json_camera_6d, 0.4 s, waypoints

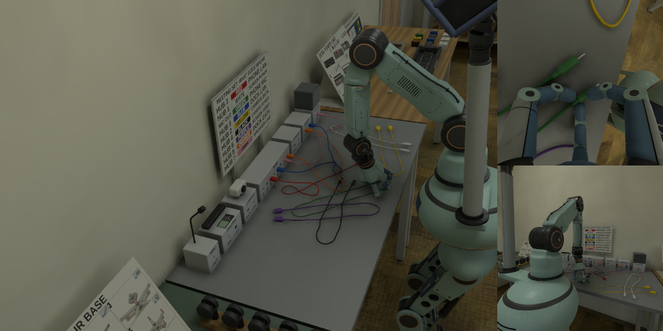R 493 91 1910, 48 66 59, 68 15 -72, 18, tips 0 -16 132, 17 9 132, -13 8 133. Base. Camera 1977, -9 -83 -55
{"arm": {"position": [0.493, 0.091, 1.910], "rotation": [0.559, -0.740, 0.373, 0.678, 0.150, -0.720], "gripper": 0.018, "thumb": [0.000, -0.016, 0.132], "index": [0.017, 0.009, 0.132], "middle": [-0.013, 0.008, 0.133]}, "base": [0.000, 0.000, 0.000]}

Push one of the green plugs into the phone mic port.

{"arm": {"position": [0.493, 0.095, 1.913], "rotation": [0.561, -0.739, 0.374, 0.679, 0.151, -0.719], "gripper": 0.000, "thumb": [0.000, -0.009, 0.132], "index": [0.013, 0.007, 0.133], "middle": [-0.012, 0.006, 0.132]}, "base": [0.000, 0.000, 0.000]}
